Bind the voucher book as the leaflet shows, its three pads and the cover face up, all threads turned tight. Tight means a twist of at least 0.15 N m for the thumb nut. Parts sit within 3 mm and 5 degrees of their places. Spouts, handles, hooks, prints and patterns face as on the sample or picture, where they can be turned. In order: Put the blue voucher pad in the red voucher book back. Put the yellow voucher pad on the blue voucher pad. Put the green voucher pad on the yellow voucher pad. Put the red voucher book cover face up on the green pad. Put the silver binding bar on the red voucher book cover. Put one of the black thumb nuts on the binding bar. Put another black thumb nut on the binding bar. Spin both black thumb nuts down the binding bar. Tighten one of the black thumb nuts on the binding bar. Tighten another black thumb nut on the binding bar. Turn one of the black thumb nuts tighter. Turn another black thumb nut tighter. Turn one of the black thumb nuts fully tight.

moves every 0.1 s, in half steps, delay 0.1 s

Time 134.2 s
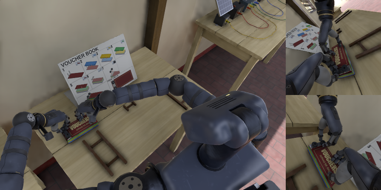C550 R451717383495600493405497531036t514522623i521572625m504574624r488575622l473577609e554663401 L428716369503600504433505426014t515469624i524440626m506440625r490460563l479461557e425662279

L494506506501568502500t504469487i497515493m500514493r500500497e499504567
Rt502501501i500501500m500500501 L494506506501568502500t504466485i496516493m500515492r500500497l500500498
Rt502500501 L494504506501548502500l500500498
Ri500502500 L494504506500520500500r500499497
Rt501499501 Ll500499498
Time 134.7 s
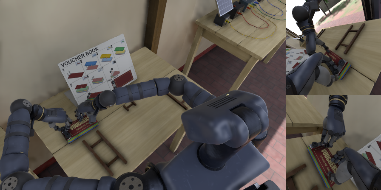C550 R451717383495600493405497531035t514522623i521572625m505574624r488575622l473577609e554663401 L428716369503600504405504469014t515469624i523440625m507440625r491460559l479461553e426663291

hold
Rt502501501i500499500 Lt503469487i498515494m498514493r499499499
Rt502504501i500498500m500499501 Lt501485496i499507498m499507498l500500501
Rt502505501i500497500 L493504504500496500500t500501500i500499500m501500500r500500501l500501501
Rt502504501i500498500 L492506505499490498500t500502500i500498500m501498500
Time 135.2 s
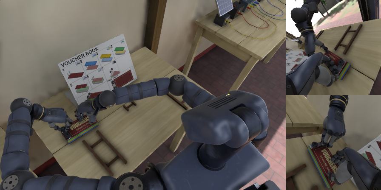C550 R451717383495600493405497531035t514522623i521572625m504574624r488575622l473577609e554663401 L428716369503600503404504471015t514470624i523440625m506440625r490459557l479460552e426663292

Rt502502501i500500499 L492506505499484498500t500503500i500497500m501497500
Rt502501501i500502500m500499501 L493506504499472498500t500503500i499497500m500497500
Rt501500501 L495506503499458498500t500505500i500494500m500494500r500500502l501500502
Rt501499501m499500501 L494506501498446497500t500503500i500494500m499495500r500500504l500500503
Ri500501500 L492506503496434498500i501496500r500501503
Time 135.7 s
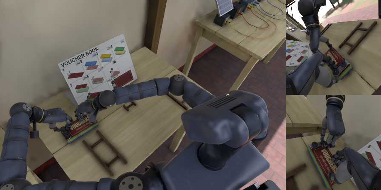C550 R451717383495600493405497531035t514522623i521572625m505574624r488575622l473577609e554663401 L428716370503600504416505447027t514475624i523434625m507433625r491459559l479461553e425663286

Rt501499501 L493506504496428498500l500499504
Rt502499501i500501500 L495506503498428497500t501497500i501501500m500502500r499501505l501500505e503476441
Rt502500501m500500501 L495506503498428497500t501494500i500505500m500506500
Rt502502501i500499500 L495506503498428497500
Rt502504501i500498500m500499501 L496506505500450496500t500495500i500505500m500506500
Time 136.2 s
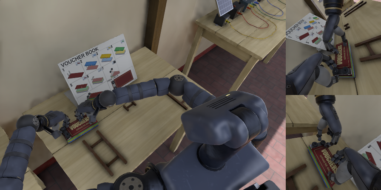C550 R451717383495600493405497531036t513522623i521573625m504574624r488575622l473577609e554663401 L427716369503600503473504404021t515472624i523435625m507435626r490460565l479461560e426658268

L495506503500478496500t500501500i500505500m500501499
L493506504i500505500
Rt502501501m500499501 Li500505500
Rt502500501i500501500 L495506503500510500500t501489497i499504498m499506498l500500499
L495506503500522500500t502479494i499508497m499510497r500500497l500500497
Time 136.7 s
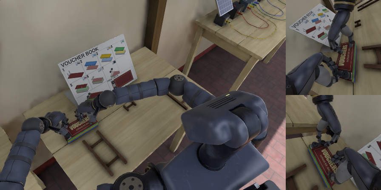C550 R451717383495600493405497531035t514523623i521571625m504574624r488575622l473577609e554663401 L427716370504600504482504402020t515473624i524439626m507437625r490460566l479461560e427658267

Rt502499501i500502500m500500501 L493506504500542500500t502482495i499507497l501500497
L493506504501564502500t502481494i499509497m500509497
Rt502498501 L493506504502578503500t502478492i498511495m500511495r500500497l501499497
Rt502499501 L493506504504582502500t502476491i498512495
Rt502502501i500498500m500499501 L493506504503582501500r500500497
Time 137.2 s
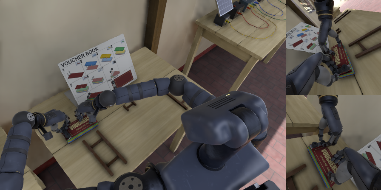C550 R451717383495600493405497531036t514522623i521573625m504574624r488575622l473577609e554663401 L427716369503600504429505430014t515469624i524439625m506439625r490460561l479460555e425662278

Rt502505501i500497500 L496506505501580502500t502473489i497513495m499513494r500499497l500500498e499506578
Rt502506500i500497499 L496506505502580503500t502476491i497512496m499512495l500500498
Rt502505501 L496506505502580503500t503473489i497513495m499513494r500499497l500500498
Rt502503501i500501500 L494504506501558502500t503470487i498515494m500514493r500499498l500499498
Rt502501501 Lt503468486i498516494m500515493l500499498
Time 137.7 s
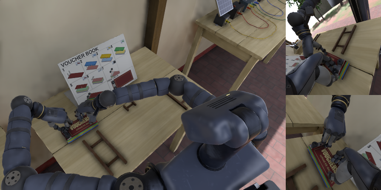C550 R451717383495600493405497531034t514523623i521570624m504574624r488575622l473577609e554663401 L427716369504600504401504488014t516469624i523439625m506440625r490459558l478460553e426663295

Rt501500501i500502501m500499501 L495506503500506500500r500499499
Rt501499501i500502500 L495506503i497515494r500499499l500499499
Rm500500501 Lt501476491i497511496m499511495
Rt501498501 Lt502479493i497509497m499510496
Rt501500501 L495506503497498499500t501490497i499504499m499505498
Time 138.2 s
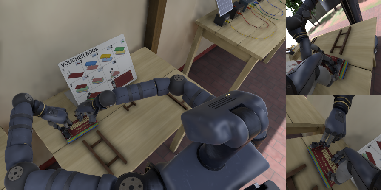C550 R451717383495600493405497531036t514522623i521573625m504574624r488575622l473577609e554663401 L427716369504600504400504494014t515469624i524440625m507440625r490458556l478458551e427664298

Rt502503501i500498500m500499501 L495506503499496498500t501500500i501500500m501500500l500501500
Rt502505500i500497500 L495506503500490500500t500501500i501499500m500498500
Rt502506500m500498501 L495506503499484498500t500502500i500497500m500497500
Rt502505500 L492506503499472498500t500503500i500496500m500496500
Rt502503501i500501500m500499501 L493506504499458498500t501505500i500494500m500494500r500500503l501501503
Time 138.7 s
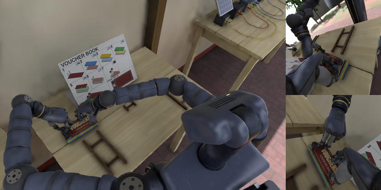C550 R451717383495600493405497531034t514523623i521570625m504574624r488575622l473577609e554663401 L428716369504600504401504484020t514472624i524438625m507437625r490458556l478459551e426664296

Rt501501501 L494506501496440498500i500495500r500501504
Rt501500501i500502500 L494506501495422496500t500502500i499496500r500502508l501502504e497488424
L493506504497410495500l501501505
L493506504498408497500t500497500i499501500m500502500r500500506l500501505
Rt501501501 L495506503498412497500t500494500i500504500m500505500l500500504
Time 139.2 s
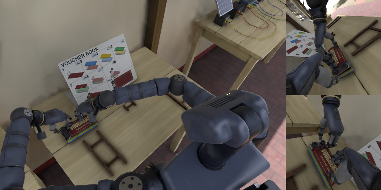C550 R451717383495600493405497531035t514522623i521572625m505574624r488575622l473577609e554662401 L427716369503600503433504426030t515476624i524431625m507431625r490460564l479461557e425662279

Rt502503501i500499500 L495506503498416497500
Rt502504501i500498500m500499501 L495504503498434497500t500495500i500504500m500505500
L496504505501466497500t500496500i500504500m500505500
Lt500496500i500504500m499501500
Rt501501501i500501500 Lt500500499i500504500
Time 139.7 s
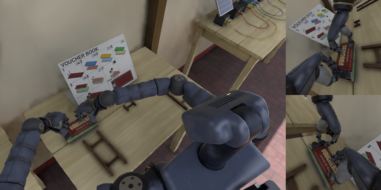C550 R451717383495600493405497531034t514523623i521570625m505574624r488575622l473577609e554662401 L427716369503600504482505402019t515471625i524437625m507437626r490459566l478461560e427658267

Rt501500501i500502500 L493506504499506498500t500498499i499500500m500502499
Rt501499501m499499501 L493506504499516498500t501486496i499505498m500508497r500500499l500500499
Ri500502500 L493506504500534500500t503475492i498510497m500513495r500500497l501500497e496500517
L493506504501558502500t503473491i498512496m499513495
Rt502501501i500499500m500499501 L495506503501574502500t502475491r500500497l501499497
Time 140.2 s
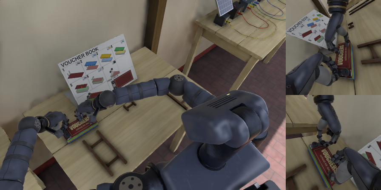C550 R451717382495600493405497531035t513522623i521573625m504574624r488575622l473577609e554662401 L427716369503600504464505407015t516468624i523438625m507438625r490459565l479461558e426658269

Rt502503501 L496506505501580502500t501476491r500500497l501499497
Rt502504501i500498500m500499501 L496506505504582502500m500512494
L496506505504582502500t501473489i499514495m500514494r500500497l500500498
Rt502502501 L496506505501582502500t501470487i498515494m499515493r500500497l500500498e501504582
Rt502501501i500501500 L496506505501582502500t502466485i498516494m499516492l500500498
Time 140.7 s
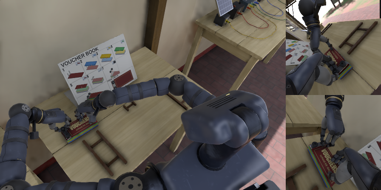C550 R451717383495600493405497531034t514523623i521571625m504574624r488575622l473577609e554663401 L427716369504600504407505464014t516468624i524439625m506439625r491460560l479460554e425663289

Rt502500501 L498506504501566502500r499499497l500499498
Rt502499501i500502500m500500501 L498506504501534502500t501466484
L495506503498510501500
hold
Rt502502501i500499500m500499501 Lr500499499l500499499
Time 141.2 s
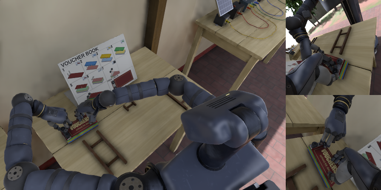C550 R451717383495600493405497531036t514522623i521573625m504574624r488575622l473577609e554663401 L427716369504600504400504493013t516468624i524440625m506439625r490459557l479459552e426663298

Rt502503501i500498500 Lt500480493i498508497m499509496
Rt502504501 L497506502500498500500t500498500i500501500m500501500r500501500l500500501
L497506502500492500500t500501500i500499500m500499500r500501501l500501501
Rt502502501 L495506503500486500500t500502500i500497500m501497500
Rt501500501i500501501m500499501 L493508504497476499500t500502499i500496500m500496500
L493508504496462498500t500505499i500493500m500493500r500500501l501500501
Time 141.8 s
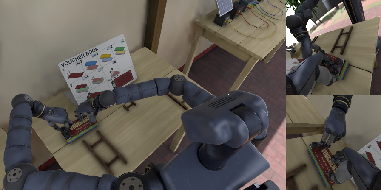C550 R451717383495600493405497531034t514523623i521571625m504574624r488575622l473577609e554663401 L427716369503600504401504488019t516472625i524438625m506438626r490459558l478459552e426663296

Rt501499501i500502500 L494506501498444497500t499505499i500495500r500500504l501502503
Rt501498501m500500501 L494506501498426497500r500501504l501501505
L492504503498412497500t499501500i500499500r500502503e498480417
L493506504498408497500t499499500r500501503l500500503
Rt501500501i500499500m500500501 L495504503498410497500t499495500i500504500m500506499r500500504l500500503
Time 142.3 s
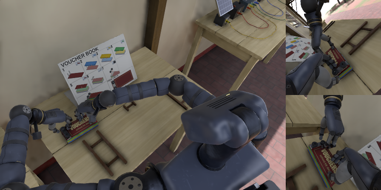C550 R451717383495600493405497531036t514522623i521573625m504574624r488575622l473577609e554663401 L427716369503600503423505436030t516477624i524432625m506431626r490460562l479461556e425662280

Rt502503501i500498500m500499501 L495506503497416495500r500499504
Rt502504501 L495506503498426497500i500504500
L496506505499454498500t500497500i500504500m500504500
Rt501502501 Lt500497500i500504500m500499500
Rt501500501i500501500 Li500504500m500499500
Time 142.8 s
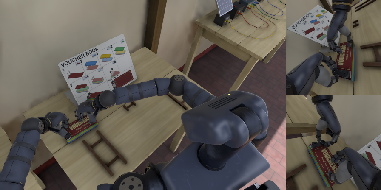C550 R451717383495600493405497531034t514523623i521571625m505574624r488575622l473577609e554663401 L427716369503600504482504402020t515471624i524437625m506437625r490460566l479461559e427658267

Rt501499501m499499501 L492506503499502498500t500502500i500505500
L493506504499512498500t501495499i499502499m500504499r500500499
Rt501498501i500501500 L493506504500526500500t501486496i498506497m500508497r500500497l500500498
L493508504501550502500t502484495i498507497m500508497l501500497
Ri500501500m500500501 L493506504501570502500t501484495i498509497m500508497r500500497
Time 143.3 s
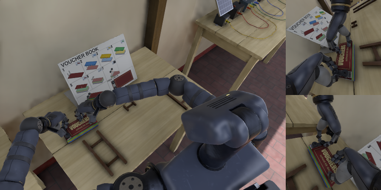C550 R451717382495600493405497531035t514523623i521573625m504574624r488575622l473577609e554663401 L427716369503600504469504405016t515469624i524438625m506437625r490460564l478461558e426659270

L495506503503578501500t501482494i498511497m499509497r500500497l501499498
Rt502500501i500499500m500500501 L496506505503582501500t499480493i498513496m499510496r500500497l501500498e495510564
Rt502503501i500498500m500499501 L495506503502582503500r500500497l500500498
Rt502504501 L495506503502582503500t499479492r500500497l500500498
L495506503501582502500t499476491i498514495m500510496l500500498
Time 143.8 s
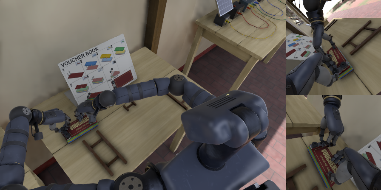C550 R451717383495600493405497531035t514522623i521572625m504574624r488575622l473577609e554663401 L427716369503600504417505445014t517468624i523439625m505439624r490460561l479460555e425662283

Rt502502501 L495506503501576502500t499473489i498515494m500511495r500499497l500499498
Rt501500501i500501500m500499501 L495506503501548502500t499470486i498517493m500513494l500499498
Rt501499501 Lm500512494
Lr499499499l500499499
Rt501498501i500501500m500500501 Li497516494l500499499
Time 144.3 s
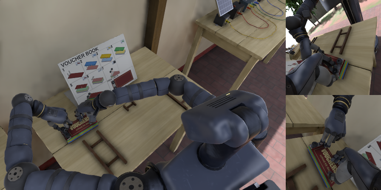C550 R451717383495600493405497531035t514523623i521572625m504574624r488575622l473577609e554663401 L427716369504600504400504493013t517468623i524439625m505440624r490459557l478459552e426664297

Lt498477491i498512496m500509496
Ri500501500 Lt499492498i499504499m500503499r501500500
Rt501500501i499500500 L495504503497496499500t500501500i500499500m500499500l500501501
Rt501503501i500498500m500499501 L495506503497490499500t500502500i500498500m500498500
Rt502504501 L495506503499482498500t500503500i500497500m500497500
L495506503499468498500t500503500i500496500m500496500e495492465
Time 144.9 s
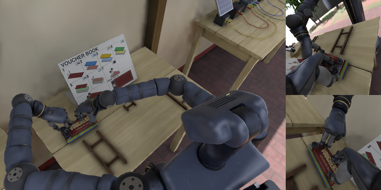C550 R451717383495600493405497531035t514523623i521572625m505574624r488575622l473577609e554663401 L427716369503600503401504488018t518471624i524437625m505438625r491459557l478459552e426664297

Rt501503501 L495506503499452498500t499505500i500495500m500494500r499501504l500500502
Rt501501501i500501500 L492506503498432497500t498504500i500496500m501495500l501502503
Rt501500501m499499501 L493506504497416495500t498502500r499499505l501502505
Rt501499501i500502500 L495504503497410495500r500500505l501501504
Rt501498501 L495504503498410497500t499496501i499504500m500503501r500500505l500500504
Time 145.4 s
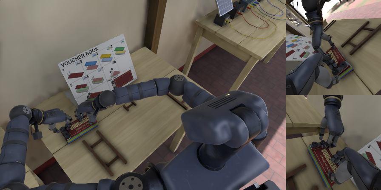C550 R451717382495600493405497531035t514523623i521572625m504574624r488575622l473577609e554663401 L427716369504600503431505428029t516476624i524432625m506432625r490459562l479461557e425661278

Rm500500501 L495506503498414497500i499505500l500500503
L495506503498420497500t500496500i500505500m500504500r500500502e506474449
Rt502500501 L495506503498442497500t500495500i500505500m500505500
Rt502502501i500498500m500499501 L494504506499474498500t500495500i500505500m500501500
Rt502503501 Li499500500
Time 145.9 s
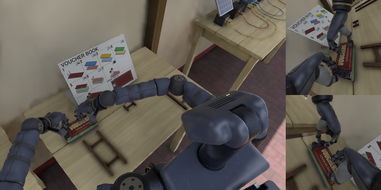C550 R451717382495600493405497531036t514523623i521573625m504574624r488575622l473577609e554663401 L427716369503600504482504402019t515471625i524438626m506436626r490460566l478461560e427657267

Rt502504501 L493506504t501493497i499504498m500504498
Rt502503501 L493506504499508498500t502479492i498510496m500511495r500500497l501500498
Rt502501501 L493506504502518499500t503468486i498517494m499516493
Rt501500501i500501500 L493506504503538501500t503468486i497517494m499516493r500500497l501500497
Rt501499501m500499501 L494504506501562502500r500500497l501500497
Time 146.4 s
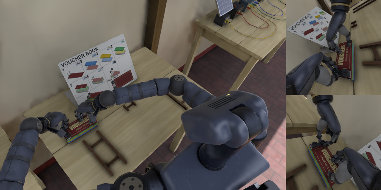C550 R451717382495600493405497531034t514523623i521571625m504574624r488575622l473577609e554663401 L427716369503600504468505405014t516467624i524439625m505439624r490460563l479461558e426658269

Ri500502500 L494504506501578502500t502472488i497516494m500513494r500500497
Rt501498501 L496506505501582502500t499478492i499514495m501509496r500500497l500500498
L496506505501582502500t497475490i498516494m501509496r500500497l500500498
Rt501500501 L497506502502582503500t497472487i497517493m501510495l500500498
Rt502503501i500498500m500499501 L497506502504582502500t497468485i497519492m500512494r500499497l500499498e502508579
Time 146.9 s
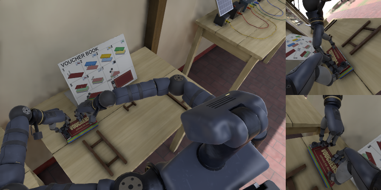C550 R451717383495600493405497531036t514522623i521573625m504574624r488575622l473577609e554663401 L427716369503600503416505446013t520468624i524438625m505440624r490460559l479461554e425662282

Rt502505501i500497500 L497506502501582502500l500499498
Rt502506500 L497504502501562502500t496469486i497518493
Rt502505501 Lr500499499l500499499
Rt501503501i500501500 L497504502498508501500
Rt501501501
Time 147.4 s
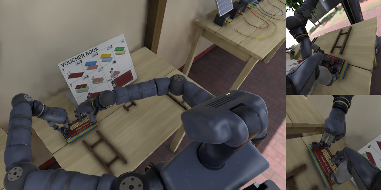C550 R451717383495600493405497531034t514523623i521570625m505574624r488575622l473577609e554663401 L427716369504600504400504493013t520468624i523439625m505441624r490458557l478459552e426663298

Rt501499501i500502500m500499501 L495504503500500500500t494469486r499499499l500499499
hold
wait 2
Lt493469486r500499500
hold
Lt492469486
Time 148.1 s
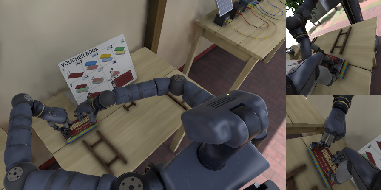C550 R451717383495600493405497531035t514522623i521572625m505574624r488575622l473577609e554663401 L427716369504600504400504493013t519467624i523439625m505440624r490457556l478458551e426663297

hold
hold
L496506505499500498500t496479493i499512496m501508497
L496506505497496499500t498495498i500503499m500502499
L497504502497490499500t500501500i500499500m500499500
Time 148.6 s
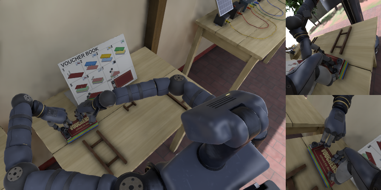C550 R451717383495600493405497531035t514522623i521572625m505574624r488575622l473577609e554663401 L427716369504600504400504491014t519468624i524439625m505440625r490457556l478458551e426663297

Rt501499501i500501500 L497504502499484498500t500502500i499497500m500497500
Rm499500501 L495506503499470498500t499503500i499496500m500496500
L495506503497456499500t499504500i500495500m500494500r500501501l500500501
Rt501501501i500499500 L495506503496444498500t497505500i500495500m500494500r500502503l500501504
Rt502503501i500498500m500499501 L495506503498440497500t497503500m501496500r500503504l500501503
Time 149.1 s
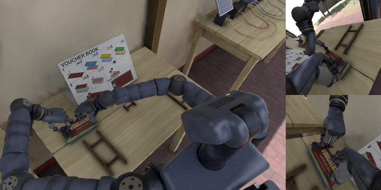C550 R451717382495600493405497531036t514522623i521573625m504574624r488575622l473577609e554663401 L427716369503600503407504464024t519473624i523434625m505435625r490458557l478458551e426663291

Rt502504501i500497500 L502506492499450498500m501498501r500501506l501502505
L511506484499460498500t498500500l501500503
Rt502502501i499500500 L518506477499466498500m501499500r500500503l500500503
Rt501500501i500501500 L521506473499466498500r500500502l500500502
Rt501499501i500502500m500499501 L515506479500466496500r500500502
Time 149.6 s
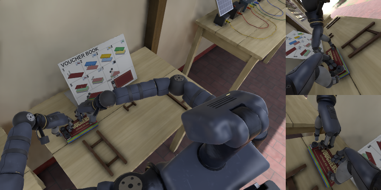C550 R451717382495600493405497531034t514523623i521571625m504574624r488575622l473577609e554663401 L432716364503600503432504426029t515475624i523431625m506431625r490460563l478460557e426660271

Ri500502500 L507506489500466496500r500500502
Rt501498501 L501506497498458497500r500500502l501500501
L497506502496450498500t500496500i500504500m500503500l501501502
L495506503496446498500t500495500i500505500m500504500
Rt501501501i500499500 L493504504498448497500i500505500m500504500
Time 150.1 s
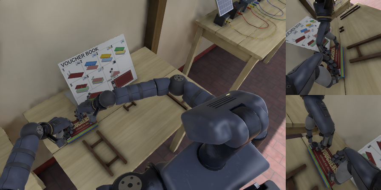C550 R451717383495600493405497531036t514522623i521573625m504574624r488575622l473577609e554663401 L434716361503600503468504405024t515472624i523434625m507433625r490460566l479461560e428657261

Rt501503501i500498500m500499501 L493504504499468498500t500496500i500505500m500504500
Lt500496500i500505500m500504500
L496506505499498498500t500501500i500505500m500504500
Rt501501501 L496506505499502498500i500500499m500504501
Rt501500501i500501500 L495506503500512500500t501493498i499504498m500502499
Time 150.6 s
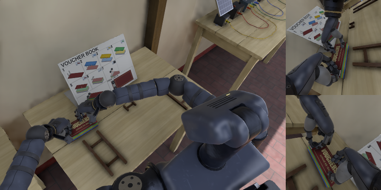C550 R451717382495600493405497531034t514523623i521571625m505574624r488575622l473577609e554663401 L434716362503600503483504402018t515472625i524439626m507438625r490460566l479461560e429656259

Rt501499501i500502500 L495506503500526500500t502478494i498510497m499507497r500500498l500500498
Rm499499501 L495506503501548502500t503472490i498513496m499510494r500500497l501500497e493504523
Rt501498501 L493506504503570501500t502475491i498513496
Rt501499501 L494506506503580501500i498514495m500511495r500500497l501499497
Rt502501501i500499500 L494506506504582502500t503474490i498515495r500500497
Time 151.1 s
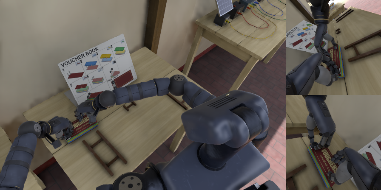C550 R451717382494600493405497531036t514523623i521573625m504574624r488575622l473577609e554663401 L434716361504600504444505418014t515468624i524439626m506439625r490460563l479461557e427658264

Rt502504501i500498500m500499501 L494504506502582503500t503471488i497516494m499513494l500500498e490514567
Rt502505501i500497500m500498501 L494506506502582503500t504468486i497517493m499514493r500500497l500500498e492508574
L494506506501582502500t505466485i497518493m499515493l500500498
Rt502503501i500500499m500498501 L494504506501576502500i497518493r500499497l500499498
Rt502501501i500501500m500499501 L496504505501546502500r500499497l500499498
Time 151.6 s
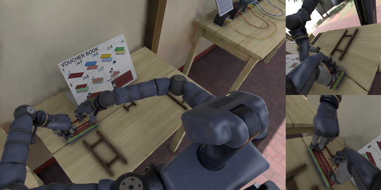C550 R451717382495600493405497531034t514523623i521570625m504574624r488575622l473577609e554663401 L434716362504600504401505486013t515468624i525440625m506440625r490460559l479460553e425662286

Rt501500501i500502500 L495504503500516500500
Rt501499501
Ri500502500 L494506506498500501500t505466484r500499499l500499499
Rt501498501
hold
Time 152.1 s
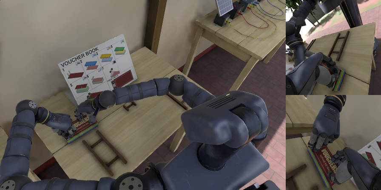C550 R451717382495600493405497531036t514523623i521573625m504574624r488575622l473577609e554663401 L434716362504600503400504493013t515468624i524440625m506439625r490458556l478458551e425663288

Rt501500501i500499500 Lt503474490i497514495m500511495
Rt501503501i500498500m500499501 L496504505500498500500t501491498i499505499m500504499
Rt502505501i500497500m500498501 L495504503500496500500t500501500i500499500m500499500
L495506503499490498500t500502500i500498500m499498500
Rt501503501i500499500 L495506503499482498500t500502499i500497499m500497499
Rt501501500i500501500m500499500 L493506504499468498500t500503500i500496500m500496500
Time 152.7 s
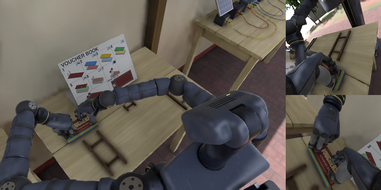C550 R451717382495600493405497531034t514523623i521570625m505574625r488575622l473577609e554663401 L434716362503600504401504488019t514471625i524438626m506437625r490458556l478458551e425662287

Rt501500501i500502500 L493506504498452497500t501505500i500493500m500494500r500500503l500500503
Rt501499501 L495506503498432497500t501504500r500501504l500501504
Ri500502500 L495504503498416497500m500497500r500502507l501503504
Ri500501500 L494504501497410495500l501502504
Rt501501501i500499500 L494504501497410495500t500495500i500505500m500504500r500501505l501501505
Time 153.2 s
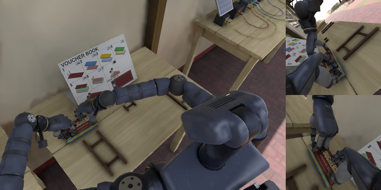C550 R451717382495600493405497531035t514523623i521573625m505574624r488575622l473577609e554663401 L434716362503600504425505434030t515476624i524431625m506431625r490460562l479460555e426661273

Rt501503501i500498500m499498501 L495506503495414496500
L495506503496420498500i500506500m500505500l500500502
L494506506499442498500t500496500i500506500m500505500
Rt502502501m500498501 L494504506501474497500t500496500i500506500m500505500
Rt502500501i500501500 Lt500501500i499506500m500505500
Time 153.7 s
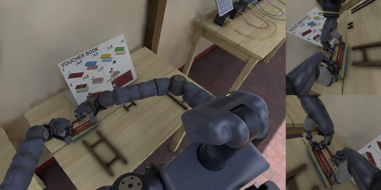C550 R451717382495600493405497531034t514524623i521571625m504575624r488575622l473577609e554663401 L434716362503600504482504402018t515471625i524438626m506437626r490460566l479461559e429656259

Rt502499501m500499501 Lt501493498i499504498m500503498
Rt501498501i500502500 L495506503500508500500t502479493i498510496m500509496r500499498l500500498
L495506503500518500500t504467486i497515493m499514492r500500497
L493504504500538500500t504466485i497516493m499515492l501500497e494502518
Rt501502501i500498500m500498501 L493504504501562502500i497517493m499516492r500500497e491506534
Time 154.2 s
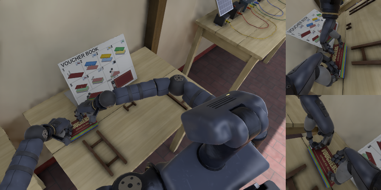C550 R451717382495600493405497531036t514523623i521573625m504574624r488575622l473577609e554663401 L434716361503600503468504405014t515468623i524440625m505439625r491460563l479461557e428657261

Rt502505501i500497500 L494504506503578501500i496518493r500500497l501499497e487508548
Rt502506500i500496499 L496504505503582501500t503471488i496516494m500513494e488516560
Ri500498499 L496504505502582503500t503468486i496518493m501514493r500500497l500500498
Rt501503501i500501500 L496504505502582503500l500500498
Rt501501501m500499501 L496504505501582502500r499499497l500500498
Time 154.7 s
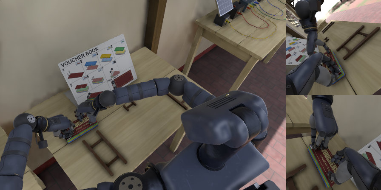C550 R451717382495600493405497531033t514523623i521569624m504574624r488575622l473577609e554663401 L434716361503600504416505446013t515468624i525440625m506439625r491460560l479460554e426660272

Rt501500501i500503501 L496504505501580502500i495516493m499515493l500499498
L495504503501560502500
Rt501499501 L495504503500528500500
Ri500501500 Li497518493r500499499l500499499
hold
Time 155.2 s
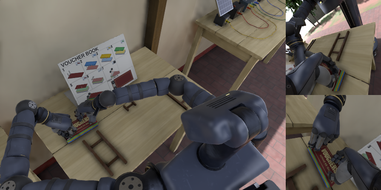C550 R451717383495600493405497531035t514523623i521572625m505574624r488575622l473577609e554663401 L434716361504600504400504493014t515469624i523440625m506439625r490459557l479459552e425663288

Rt501500501
Rt501503501i500498500 Lr500498499
Rt501505501m500498501 L496504505500500500500t503475491i497513495m500511495
Ri500497500 Lt502477491i497512495m500510495
Rt501504501i500499500 L496502505t502475491i497513495m500511495
